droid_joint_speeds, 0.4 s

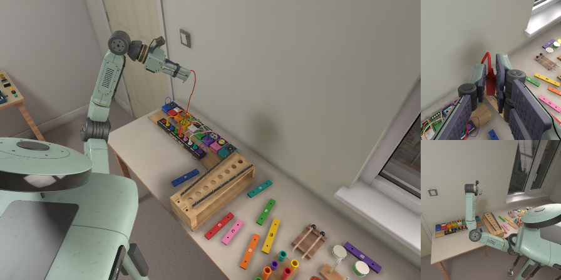R joints -22 106 31 74 69 91 10, 683 -245 589, 11 -86 -50, -99 -12 0, 11. Torso joints 573. Base. Camera -202 -412 1108, 71 6 -70, 7 -100 -1

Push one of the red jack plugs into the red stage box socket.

[0.00, 0.00, 0.00, 0.00, 0.00, 0.00, 0.00, 0.94, 0.000, 0.137, 0.182, -0.002]
